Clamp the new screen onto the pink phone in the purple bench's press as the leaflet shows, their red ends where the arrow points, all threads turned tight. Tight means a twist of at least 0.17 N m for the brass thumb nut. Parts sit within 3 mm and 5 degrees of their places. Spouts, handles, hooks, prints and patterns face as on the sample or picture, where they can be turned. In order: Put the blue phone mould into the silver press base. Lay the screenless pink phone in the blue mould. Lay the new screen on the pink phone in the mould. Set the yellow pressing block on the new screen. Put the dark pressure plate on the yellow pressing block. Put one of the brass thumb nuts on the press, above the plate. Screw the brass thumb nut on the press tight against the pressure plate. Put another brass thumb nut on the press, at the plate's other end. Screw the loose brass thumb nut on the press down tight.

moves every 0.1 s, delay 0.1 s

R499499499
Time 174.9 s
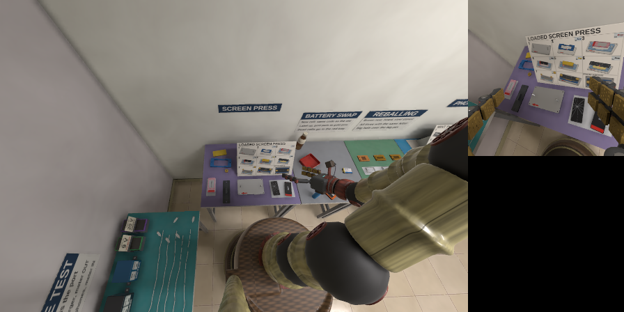C558 R574678338447560560585538536132e580540272

hold
R498499499501498499500
R495500499501495497500
R493501499502491494500
R490502499503488492500
R488503499503485490500
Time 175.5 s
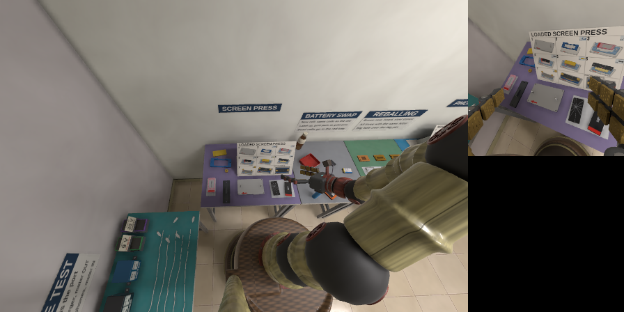C558 R572679338445562555583531547132e578540273

R486504499504481489500e495499508
R485504499506477487500e495499510
R484505499507474486500e494498511
R483506500508471484500
R483506500509468483500
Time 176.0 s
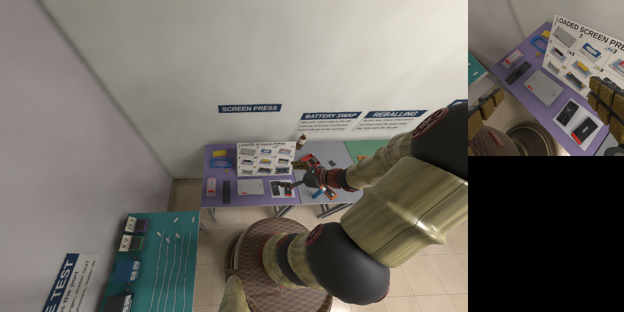C558 R565683338441570540564510576132e576540276

R483506500511465483500
R484506502512463483500
R484505504513461482500
R485504507514458482500
R484503509515456483500
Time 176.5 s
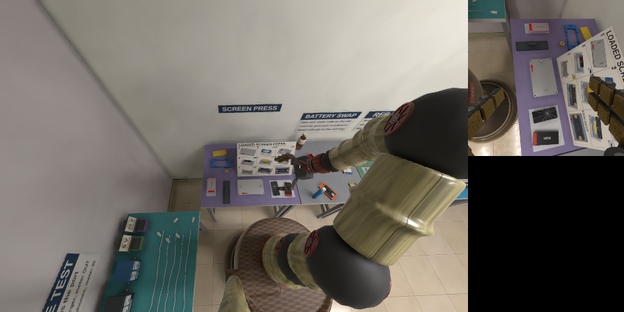C558 R557687340447583518501479598132e568540280

R484503512516454484500
R483501515517453484500
R482499518517453484500
R480497521517452485500
R477495523517452487500
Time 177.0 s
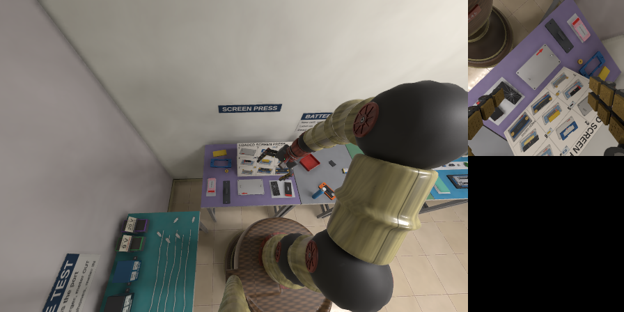C558 R547688349467594505417469546132e557540283

R475493525517452488500
R472491526517453488500
R468489526517454488500
R465488526516456489500
R463487524515458490500
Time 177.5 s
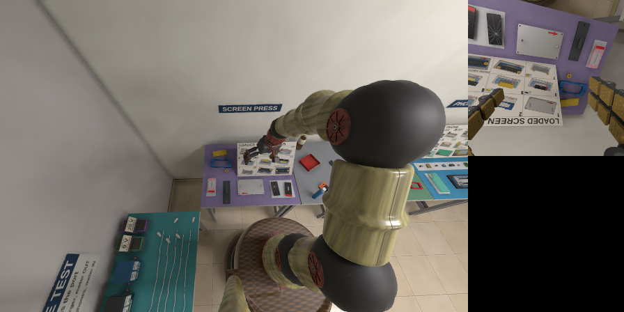C558 R531684363483598512409490459132e548539283

R462486523514460491500
R461485520514462492500
R462485517513465492500
R463485514512468493500
R465486512510472494500
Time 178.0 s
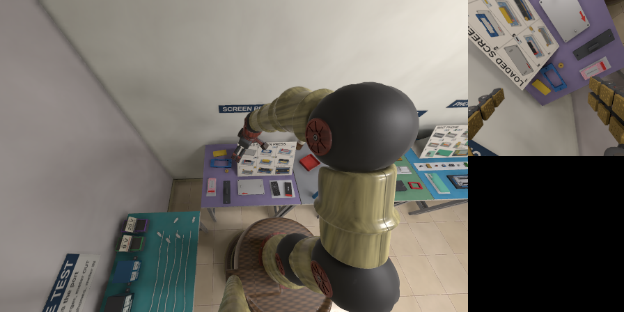C558 R511677373488596525456517412132e541539282

R468488509509475495500
R471489507508479496500
R476490505507483497500
R482491503505487498500
R488493501504491499500
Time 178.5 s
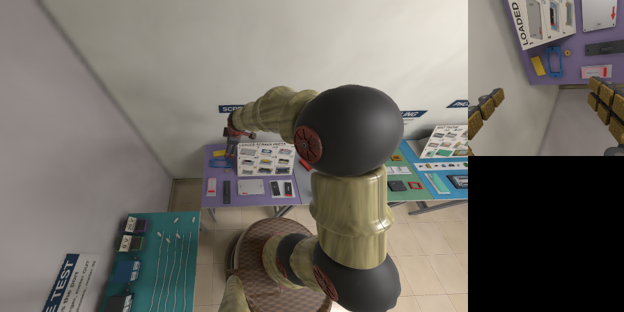C558 R498673377486594532489531406132e537539281

R494495500502495500500
hold
hold
R501499499
hold
hold
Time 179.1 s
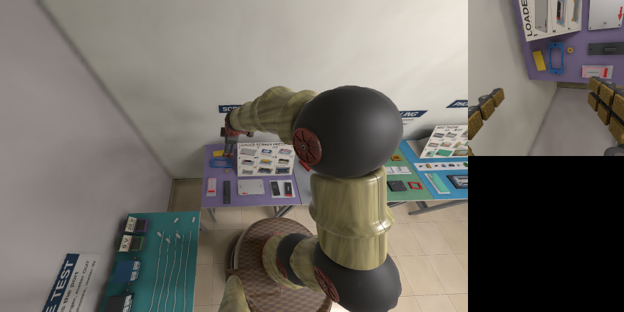C558 R495672377484593533496533406132e537539280

R501501499
R501506499e499509503
R501511499e499515502
R502516499e499520501
R501519500501500500500e499522503
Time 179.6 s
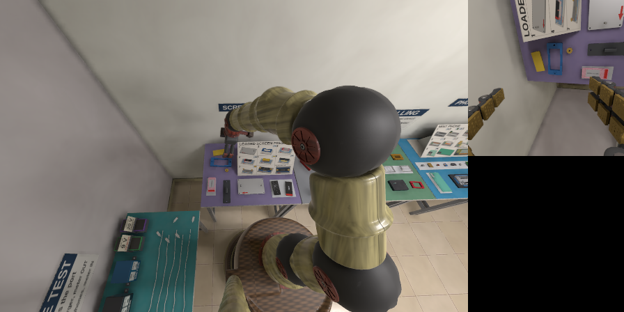C558 R495672377484593533495533406132e537539281

R501524499e498524505
R501525499e497524506
R501522499e498523504
R501520499e499523503
R501519499e499523502
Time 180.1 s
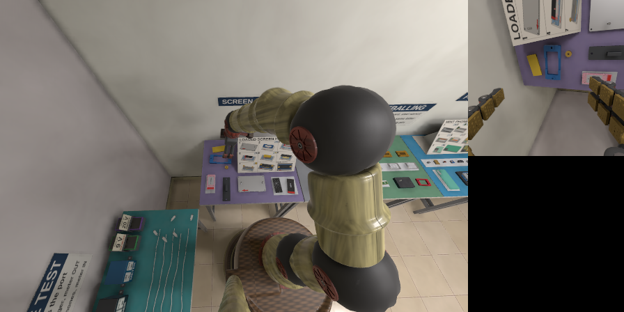C558 R495674378484593534495534406132e536539281

R502520499e499523503
R501519499e499522503
R501518499e499521503
R501517499e499521502
R501519499e499522503
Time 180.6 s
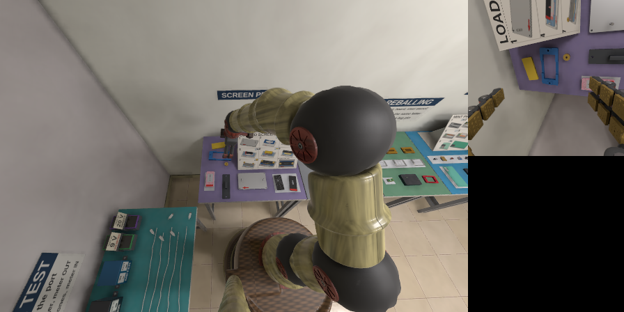C558 R495673378484593534496534406132e536540281

R501519499e499522503
R501519499e499522503
R501517499e499521502
R501519499e499521503
R501518499e499521503
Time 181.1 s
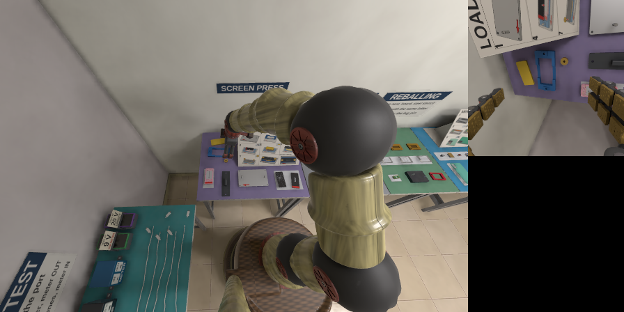C558 R495673378484593534495534406132e536540281

R501519499e499521503
R501517499e499520502
R501517499e499520503
R501516499e499520503
R501517499e499520503
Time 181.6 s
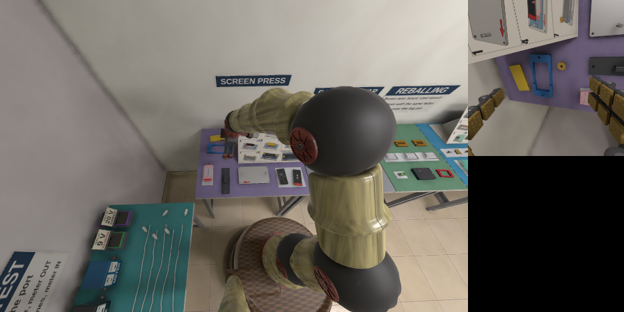C558 R495674378484593534495534406132e536539281

R501517499e499520503
R501517499e499520503
R501516499e499520502
R501513499e500519501
R501508499e500515500
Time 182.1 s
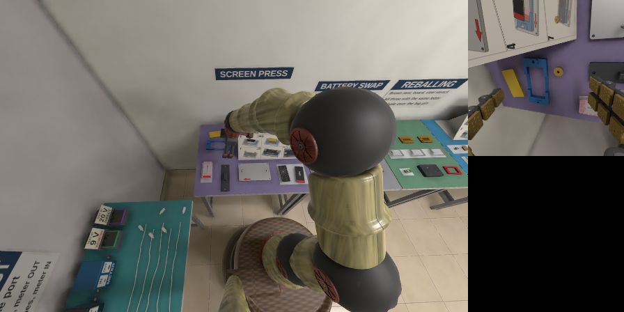C558 R495673378484593534495534406132e536539281

R501503500e501510501
Re499504502
hold
hold
hold
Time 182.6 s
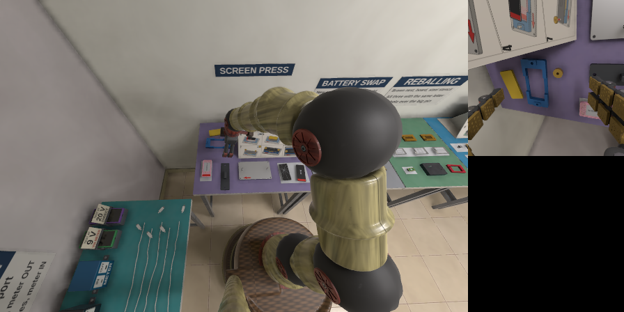C558 R495672378484593534495534406132e537540281

R494505505497500499460
R487512513493501497460
R481518521487501494460
R478519524483501492500
R478519523481501492500
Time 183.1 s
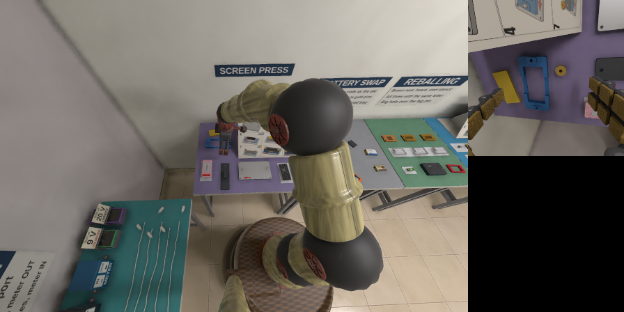C558 R489677384490597521496521402130e531544291

R480518521484501493460
R484514516490500495460
R489509511495500498500
R494503505
hold
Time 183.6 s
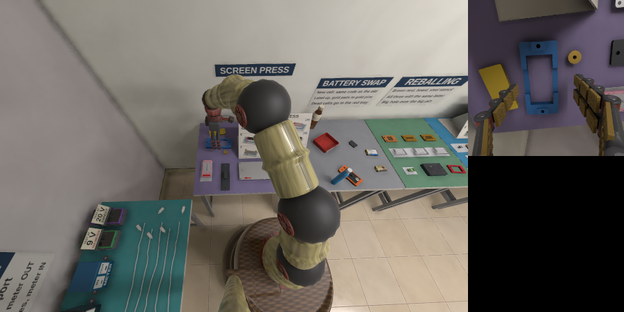C558 R480685392500600499496499400090e519558312

R501498499501500500500
R501498499
hold
hold
hold
hold
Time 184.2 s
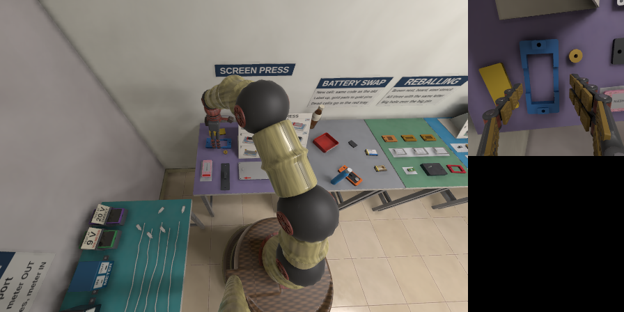C558 R480686393500600500496500400080e519559313

hold
R502497499
R502496499
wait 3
R501498499500500500492
R501498499
hold
hold
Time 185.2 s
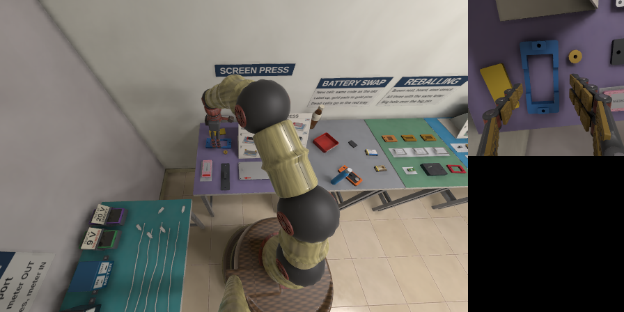C558 R480685393500600500496500400080e519559313

hold
hold
hold
hold
R501500501
R504503505
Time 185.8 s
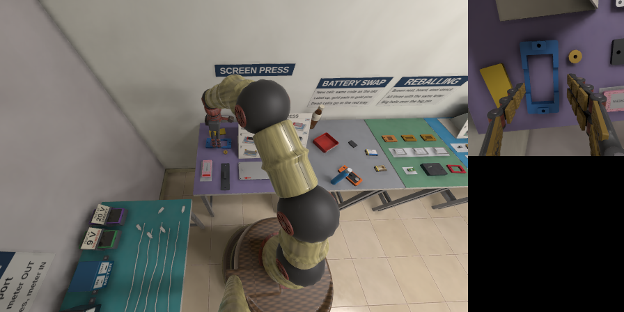C558 R480685393500600500496500400072e519559313

R505507506
R504509504
R502510500
R501509499
R501508499
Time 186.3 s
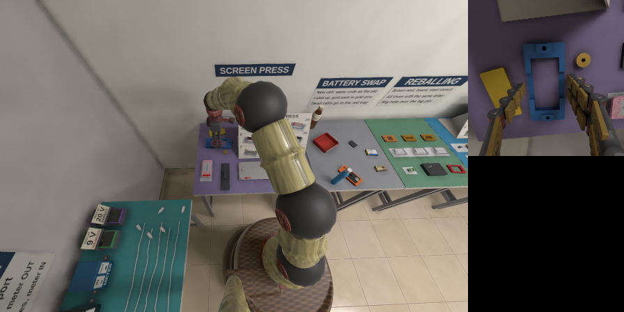C558 R481690395500600500496500400072e518561316

R501507499
R501506499501499501490
R501503499
R501500499500500500500
hold
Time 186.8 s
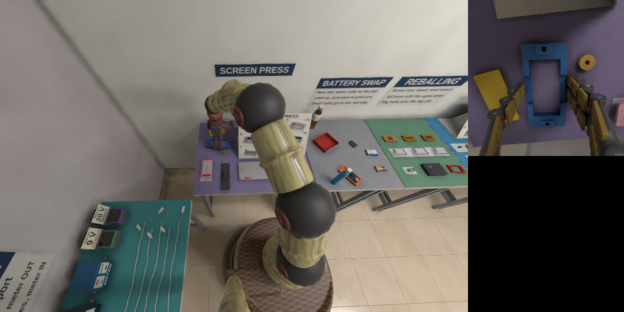C558 R481694395500600500497500400072e518563317

hold
hold
hold
hold
hold
R498487498
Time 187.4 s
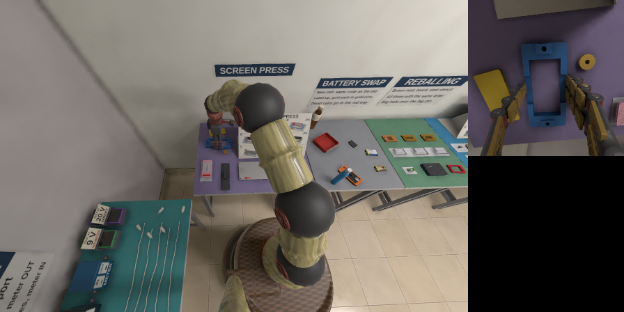C558 R481694395500600500497500400067e518563317

R495475495501500501500
R493463484506500503500
R495462470511499506500
R501468458515499508500
R509478453516499509500
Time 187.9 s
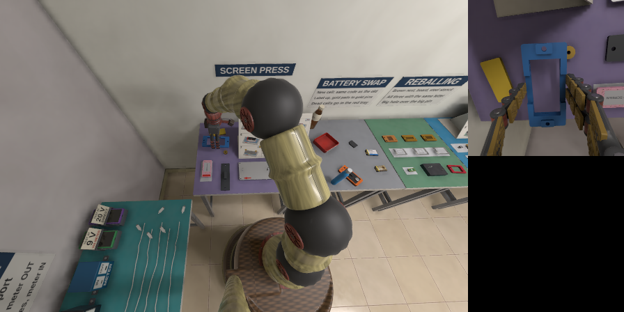C558 R479679384493599514497514401067e524549299

R515488447513499508500
R521493442507498505500
R531496443502498501500
R542498450
R553500463497499496500
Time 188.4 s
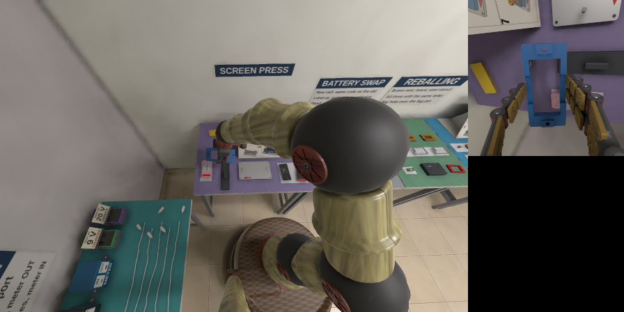C558 R489676360485595528498528404067e535539276

R562502477495499493500
R563505489489499491500
R560507496483499490500
R553506500482499491500
R546504500485499493500
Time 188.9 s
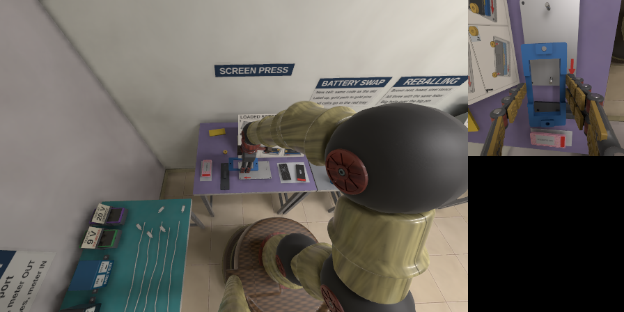C558 R519679351495599511502511401067e543536270

R534504499491500496500
R521506499496500498500
R510506499
hold
hold
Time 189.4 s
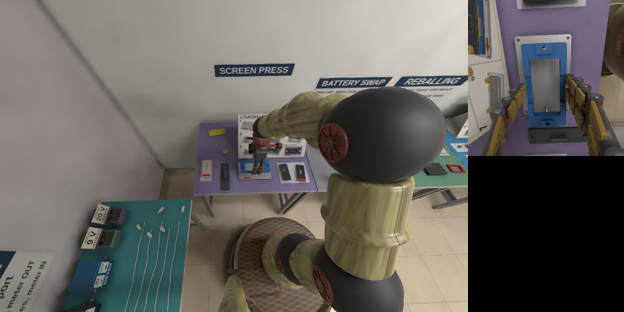C558 R531682350500600500503500400067e544538279

hold
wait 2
R501499500
hold
R501499500
hold
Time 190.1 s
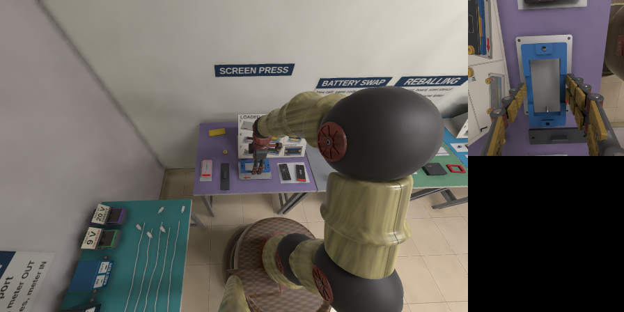C558 R531682351500600499503499400067e544538279

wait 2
R502500500
R503502500
R502503499
R501502499
R501502499500500499500
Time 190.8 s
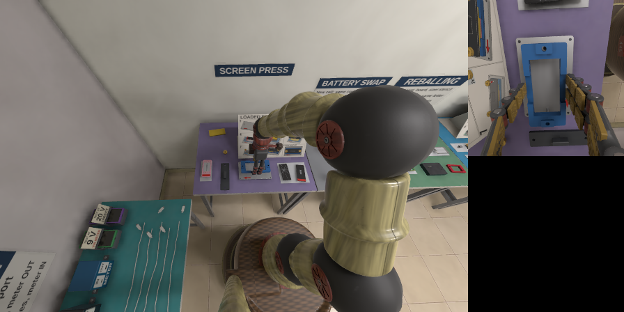C558 R531684351500600500503500400067e544539280

R501502499
R501502499
R501503499
hold
hold
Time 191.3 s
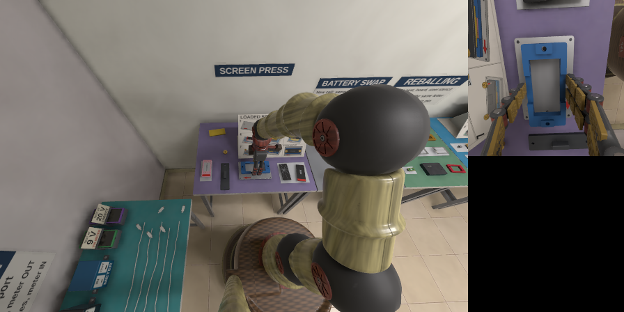C558 R531686351501600499503499400067e544540282

hold
R501503500
R501507500
R501509500
R500508500
R500507499
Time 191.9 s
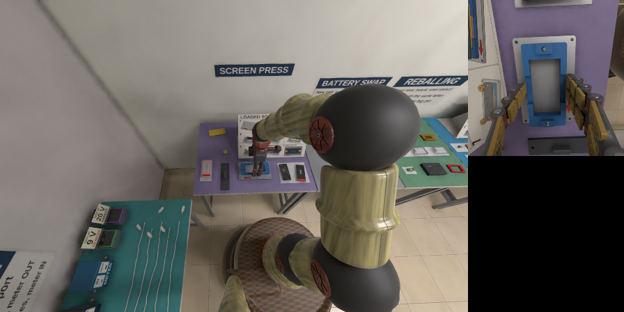C558 R531689351501600499503499400067e543541284

R501505500
R501502500
hold
hold
R501499500500500500512
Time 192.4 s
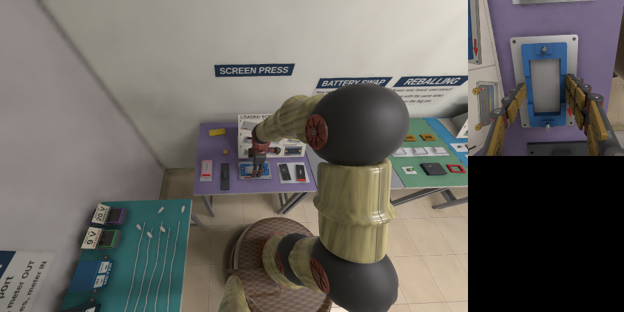C558 R531691351500600499503499400067e543542286

hold
hold
hold
hold
Re499494507
Re498494507
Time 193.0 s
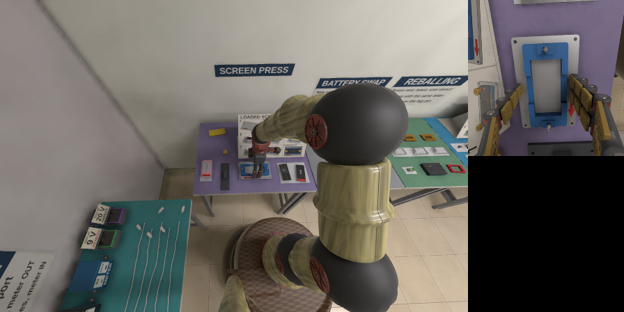C558 R531692351501600499503499400079e543542286

hold
hold
hold
R501487499
R499476499501502501500
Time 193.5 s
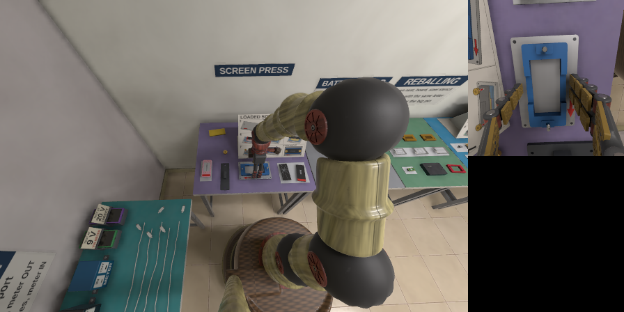C558 R531690350501600499503499400079e543540285

R489470498507509503500
R479473497513516505485
R472481496518520508500
R470489496520521511500
R465495497516524514500
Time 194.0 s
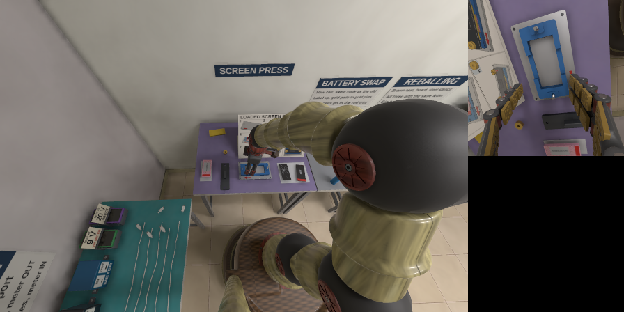C558 R522680350494598520479519404079e544535270

R460497498511527517500
R455499500503529518500
R453499500497530518500
R451499500493530517500
R451498500491531516500
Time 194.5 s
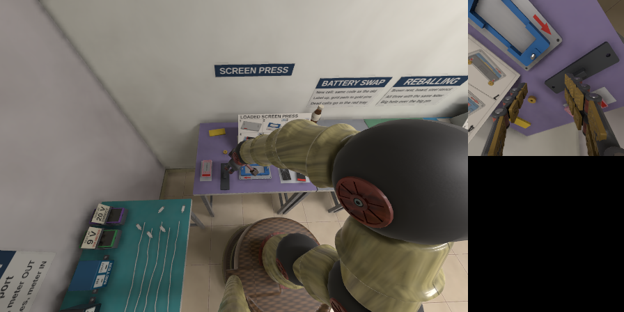C558 R498679350483592536426512433064e541536265

R452498501486530510500
R454498502481528504500
R457499503478525498500
R461501503477523494500
R465506502481520492500
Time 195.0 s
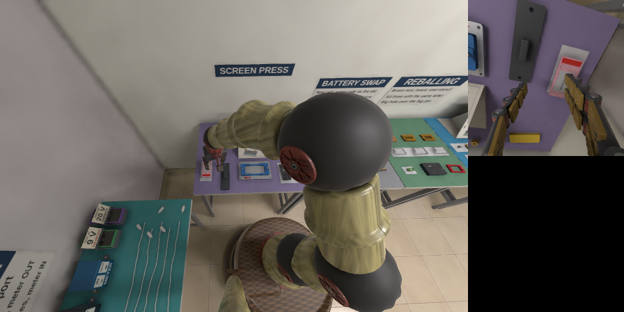C558 R477678351490598516404495472064e531538276

R471512502486518493500
R484516500493512496500
R495514499
R501508498
R502502499500500501500
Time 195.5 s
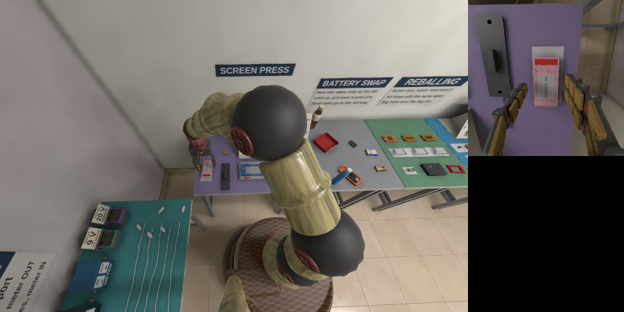C558 R468685351500600500400500494064e517546290

hold
hold
R500505500500503500500
R500510501500505500477
R500511501500504500500
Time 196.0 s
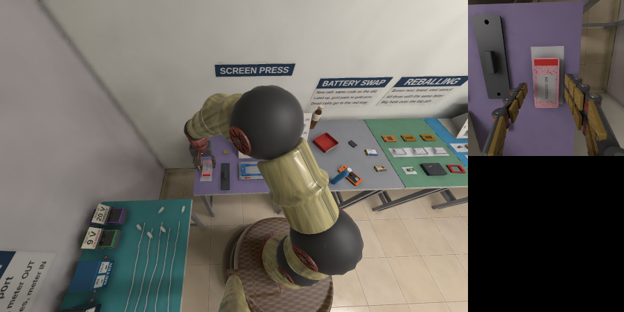C558 R467688352500600500400500498064e515547292

R501506500
hold
hold
hold
hold
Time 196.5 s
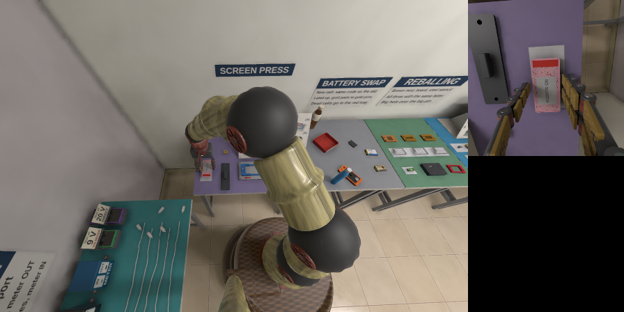C558 R468690352500600500400500499051e515548293

hold
hold
R502486499501502500500
R506474499502506502500
R522467498508515507500
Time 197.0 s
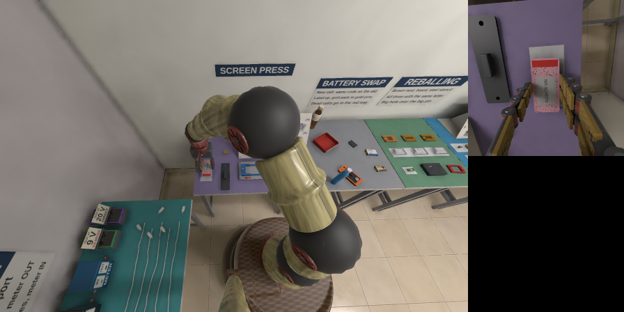C558 R468685352499600501400499503046e518545290

R541471495513524512500
R553479494514531514500
R555488495511535513500
R554497497504537509500
R553501498499538507500
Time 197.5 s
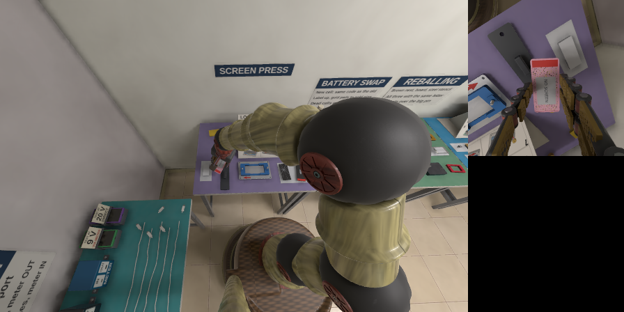C558 R489677351485596524415475546046e535537273

R554502498496538505500
R555503498494538504500
R555503499488538501500
R554504501482537498500
R549507503480532497500
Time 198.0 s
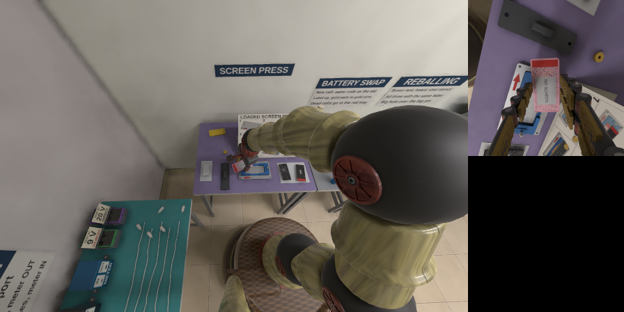C558 R520679350494599516471483594046e544535271

R542510502484526497500
R527513500490517498500
R512514499496508498500
R503509499499503499500
R500503499
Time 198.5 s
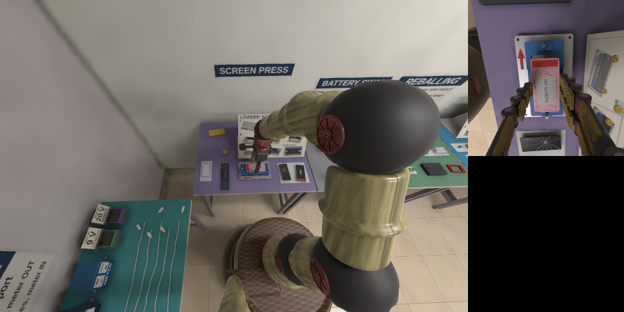C558 R531685350499600500497500600046e544538281

hold
hold
R499501499
R498503499
R498504499
R500504500
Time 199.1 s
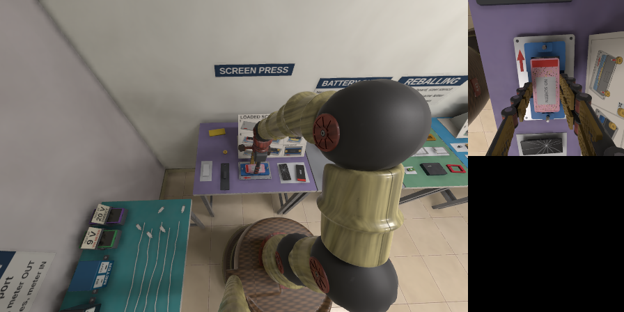C558 R531687350499600500497500600046e544539283

R501504500
R501504499
R501504499
R501503499
R501501500
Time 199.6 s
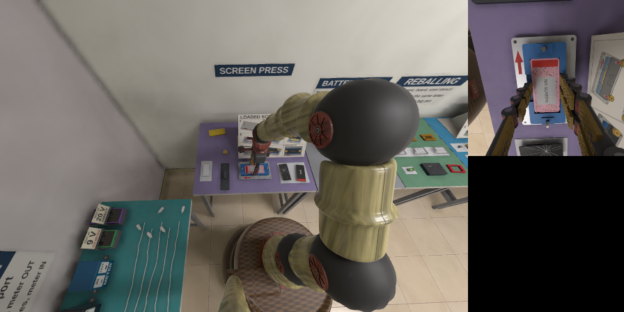C558 R530690350498600500497500600046e543540285

hold
hold
R501500499500500500512
hold
hold
hold
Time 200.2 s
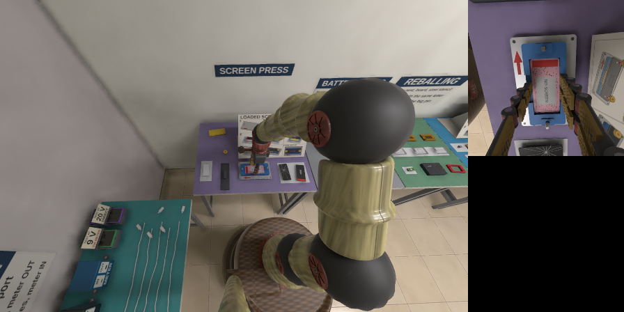C558 R530690351499600501497499600046e543540286

hold
R501499499
hold
hold
hold
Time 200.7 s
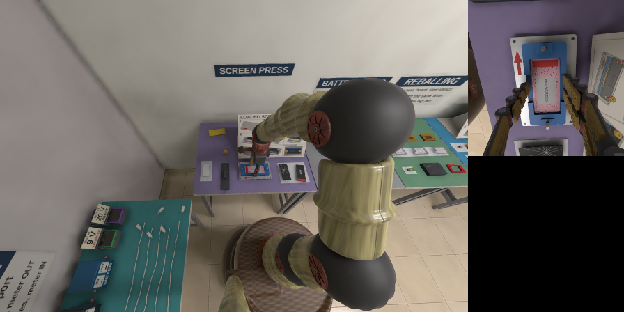C558 R531691350499600500497500600058e543540285

hold
R501487499500499500500
R504475499502496500503
R514470497509489500503
R526475493517482500503
R534484492523479498503
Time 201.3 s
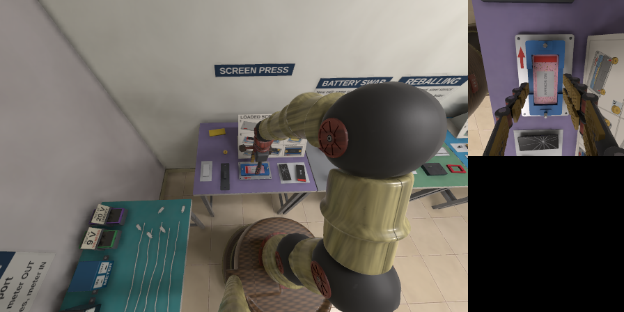C558 R534682349498600508487491599058e547535270

R537491492524478494503
R542497493518474489500
R547498495510469484500
R551499496503467481500
R552499496499467481500
